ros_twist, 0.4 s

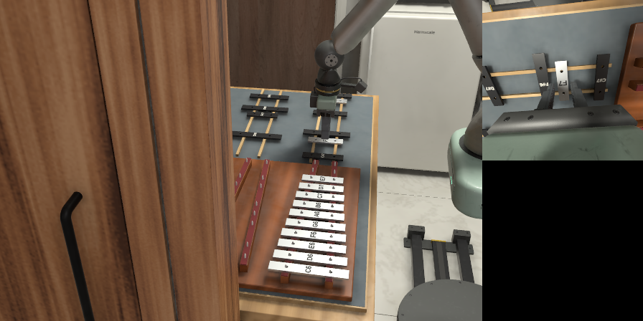R 475 16 913, 0 -1 -100, -3 100 0, 32. Base. Camera 351 1443 1714, 21 -82 -53, -97 -23 -3

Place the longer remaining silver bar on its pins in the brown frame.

twist: {linear: {x: -0.002, y: 0.001, z: -0.050}, angular: {x: 0.00, y: 0.00, z: 0.00}}
gripper: {position: 0.032}
cmd_vel: {linear: {x: 0.000, y: 0.000}, angular: {z: 0.000}}
